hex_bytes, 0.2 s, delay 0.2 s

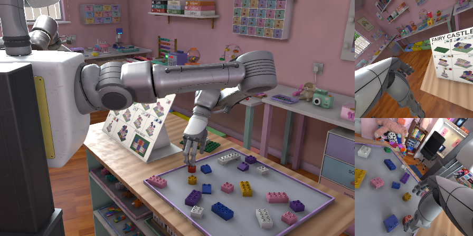R 72 549 1039, 1 100 1, -50 1 -86, 84, tips 10 1 134, 26 101 136, 7 101 135, -11 44 71. L -463 319 1333, 0 100 0, -10 0 -99, 104, tips 9 10 133, 25 -112 135, 6 -113 135, -11 -113 131. Base. Camera 634, 0 36 93, 100 0 0

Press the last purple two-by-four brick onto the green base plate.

8D6A1A82E8017E87BF319800800800800800800800800800800800800800800800800800800000800800800800800800800800800800800800800800800
